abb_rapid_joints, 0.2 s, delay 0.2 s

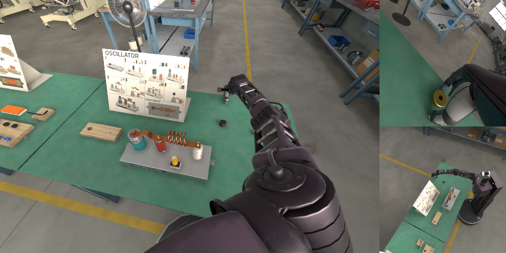R joints 42 53 -28 46 45 -49 19, 544 -556 853, 0 0 -100, 83 -56 0, 27, tips 13 12 104, 13 67 105, 5 37 63, -8 34 56, -18 33 50. Torso joints 691. Base. Head -32 52. Camera 115 -43 1405, 52 -33 -79, -53 -85 0
MoveAbsJ [41.8,52.5,-28.1,46.5,45.4,-49.4,19.1], vmax, fine, tool0;
g_MoveTo 27.3;
Set_thumb [12.6,11.9,104.4];
Set_index [12.6,66.7,105.1];
Set_middle [5.1,36.9,62.5];
Set_ring [-8.0,34.0,55.5];
Set_little [-18.1,33.1,49.8];
Set_torso [691.3];
Set_base [0.0,0.0,0.0];
Set_head [-32.1,52.0];

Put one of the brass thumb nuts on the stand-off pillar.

MoveAbsJ [41.9,52.5,-28.2,46.6,45.3,-49.5,19.2], vmax, fine, tool0;
g_MoveTo 19.1;
Set_thumb [12.6,17.9,104.4];
Set_index [12.6,60.8,105.1];
Set_middle [5.1,37.0,62.6];
Set_ring [-8.0,34.0,55.7];
Set_little [-18.1,32.9,50.3];
Set_base [-0.1,0.1,0.0];
